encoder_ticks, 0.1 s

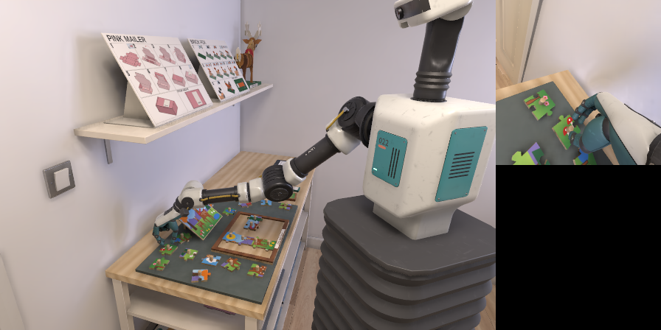R joints 29 29 49 29 -45 -5, 537 -526 56, 0 0 -100, 97 -26 0, 21, tips 15 29 124, 24 65 126, 6 65 125, -10 40 66, -22 39 59. Torso joints 431. Base. Camera 573 501 742, -30 -88 -36, -95 32 1
2375,2382,2609,2373,1534,1986,21,15,29,124,24,65,126,6,65,125,-10,40,66,-22,39,59,431,0,0,2048

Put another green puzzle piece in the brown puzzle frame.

2368,2384,2619,2374,1531,1990,22,15,29,124,23,66,126,6,66,126,-10,40,66,-21,39,59,431,0,0,2048
